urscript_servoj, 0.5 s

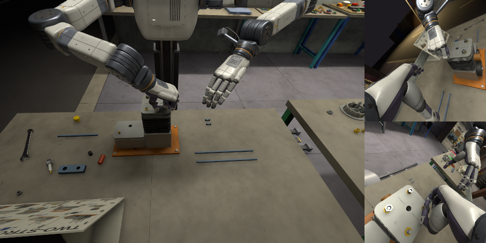R joints 80 26 -84 80 111 -68 -58, 544 -18 216, 0 0 -100, -27 96 0, 1, tips 17 35 106, 18 57 108, 7 44 64, -10 41 57, -22 40 51. L joints 103 59 -110 114 81 -33 15, 545 154 273, 12 -13 -98, -69 70 -18, 96, tips 15 19 119, 21 -112 121, 4 -112 122, -12 -113 118, -28 -111 98. Torso joints 729. Base. Camera 992 -19 626, -69 10 -72, 9 99 5
servoj([1.3903, 0.4607, -1.4652, 1.3953, 1.9441, -1.1916, -1.0196]) # right
rq_move(253) # right
set_thumb([0.017, 0.035, 0.106]) # right
set_index([0.018, 0.057, 0.108]) # right
set_middle([0.007, 0.044, 0.064]) # right
set_ring([-0.010, 0.041, 0.057]) # right
set_little([-0.022, 0.040, 0.051]) # right
servoj([1.8012, 1.0217, -1.9274, 1.9916, 1.4173, -0.5691, 0.2691]) # left
rq_move(0) # left
set_thumb([0.015, 0.019, 0.119]) # left
set_index([0.021, -0.112, 0.121]) # left
set_middle([0.004, -0.112, 0.122]) # left
set_ring([-0.012, -0.113, 0.118]) # left
set_little([-0.028, -0.111, 0.098]) # left
set_torso([0.729])
set_base([0.000, 0.000, 0.0000])

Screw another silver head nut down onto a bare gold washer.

servoj([1.4550, 0.5966, -1.5910, 1.6907, 1.5641, -0.8582, -0.1692]) # right
rq_move(255) # right
set_thumb([0.021, 0.056, 0.093]) # right
set_index([0.024, 0.036, 0.093]) # right
set_middle([0.007, 0.045, 0.063]) # right
set_ring([-0.011, 0.043, 0.056]) # right
set_little([-0.021, 0.041, 0.051]) # right
servoj([1.8005, 1.0209, -1.9279, 1.9917, 1.4146, -0.5690, 0.2713]) # left
set_little([-0.028, -0.110, 0.098]) # left
set_base([0.000, 0.000, -0.0001])
